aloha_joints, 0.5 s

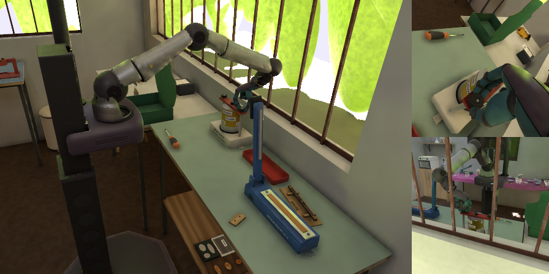R joints 0 65 -13 48 41 92 -133, 635 36 201, 0 0 -100, -46 89 0, 24, tips 14 27 125, 24 65 126, 6 65 125, -10 40 66, -22 39 60. Torso joints 774. Base. Camera -115 -1079 803, 39 77 -50, 90 -44 3
[0.004, 1.131, -0.218, 0.835, 0.711, 1.613, -2.313, 0.25, 0.014, 0.027, 0.125, 0.024, 0.065, 0.126, 0.006, 0.065, 0.125, -0.010, 0.040, 0.066, -0.022, 0.039, 0.060, 0.774, 0.000, 0.000, 0.000]

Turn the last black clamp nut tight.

[-0.024, 0.889, -0.266, 1.331, 1.022, 1.051, -1.931, 0.07, 0.016, 0.041, 0.121, 0.023, 0.059, 0.124, 0.006, 0.061, 0.123, -0.010, 0.040, 0.061, -0.020, 0.039, 0.056, 0.775, 0.000, 0.000, 0.000]
